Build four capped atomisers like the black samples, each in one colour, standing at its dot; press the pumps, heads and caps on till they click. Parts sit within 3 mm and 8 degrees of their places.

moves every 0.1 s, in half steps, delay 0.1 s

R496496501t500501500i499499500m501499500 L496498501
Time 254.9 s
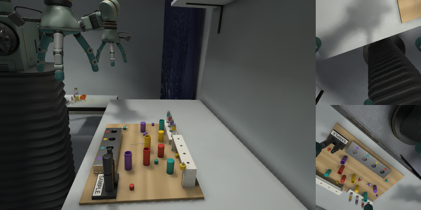C519 R439520380500600500474500597142t500418647i571541647m429541647e384478339 L443527495500600500526500404142t500582647i571459647m429459647e411478557

Rt500504500i494496501m506496501
Rt500522506i477487506m523487506
Rt500535507i476486505m524486505
R496498501t500533505i476486503m524486503
Rt500521501i477487500m523487500
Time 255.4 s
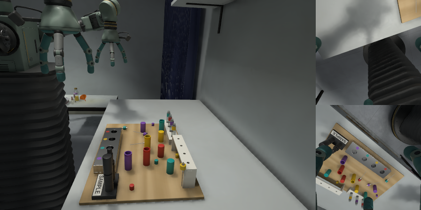C519 R439519380500600500474500597107t500438652i553531651m447531651e385478339 L443527495500600500526500404142t500582647i571459647m429459647e411478557

Rt500512498i482490498m518490498
Rt500509497i486492497m514492497
Rt500511495i490494496m510494496
Rt500511495i493496496m507496496
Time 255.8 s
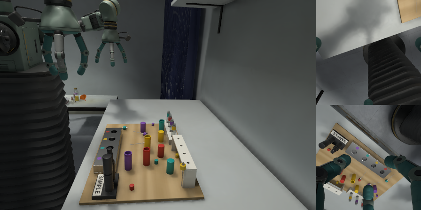C519 R439520380500600500474500597055t500462652i530517650m470517650e385478339 L443527495500600500526500404142t500582647i571459647m429459647e411478557

hold
hold
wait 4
R494494500
R492494501
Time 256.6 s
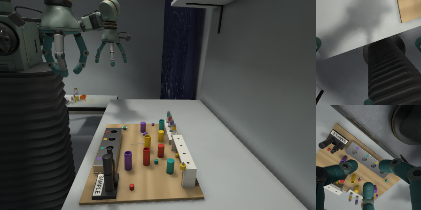C519 R439520380500600500474500597037t500473647i523513646m477513646e385478339 L443527495500600500526500404142t500582647i571459647m429459647e411478557

hold
R494496502
hold
hold
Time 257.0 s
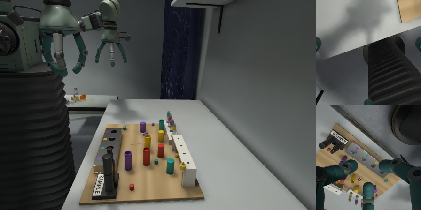C519 R439519380500600500474500597037t500473647i523513646m477513646e384478339 L443527495500600500526500404142t500582647i571459647m429459647e411478557

hold
B498496508
B494490522
B490482540
B487475555
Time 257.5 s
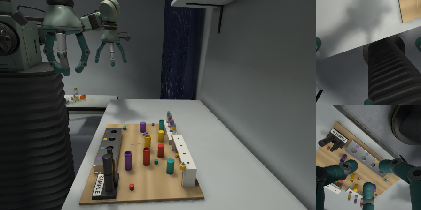C519 R441519382500600500472500596037t500473647i523513646m477513646e387478339 L442527497500600500529500404142t500582647i571459647m429459647e408478557

B485469565
B483466571
B483466571
B484469568
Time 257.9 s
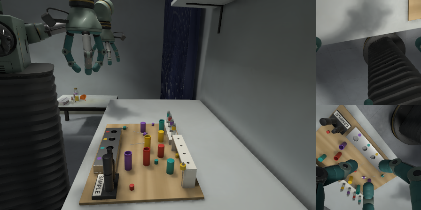C519 R452519388500600500456500590037t500473647i523513646m477513646e407478337 L434527502500600500545500411142t500582647i571459647m429459647e390477556

B487474558
B490480545
B493487528
hold
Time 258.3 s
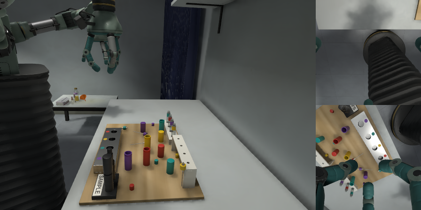C519 R463519397500600500441500581037t500473647i523513646m477513646e427477340 L425527506500600500559500419142t500582647i571459647m429459647e372478553

hold
hold
hold
hold
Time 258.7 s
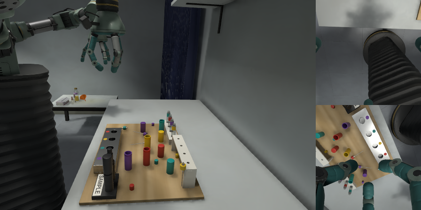C519 R464519399500600500439500580037t500473647i523513646m477513646e429477340 L424527507500600500561500421142t500582647i571459647m429459647e370478552

hold
R497496497 L497496499
R496484500e501484504 L496486501e502490499
R494466502e501468504 L494468502e502472499
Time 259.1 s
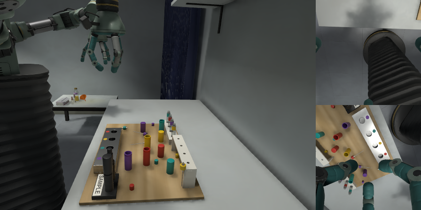C519 R464519398500600500440500580037t500473647i523513646m477513646e429478340 L424527507500600500561500421142t500582647i571459647m429459647e371478552

R496446501e501448504 L494446502e501452497
R496430500e500434504 L496430501e502438495
R496432500e501434504 L496432500e502438495
R496436500e501438504 L497438499e503442497
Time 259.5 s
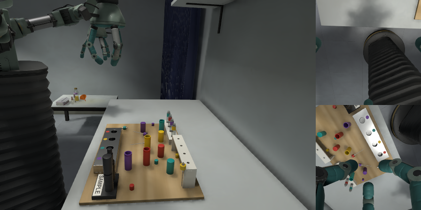C519 R464513399500600500439500580037t500473647i523513646m477513646e428472340 L424521507500600500561500421142t500582647i571459647m429459647e370472552

R496442500e503442503 L497442499e503444497
R497444499e503442503 L498444501e504446499
R497450499e504450500 L496452501e504452500
R496466500e504464500 L496468501e504468500
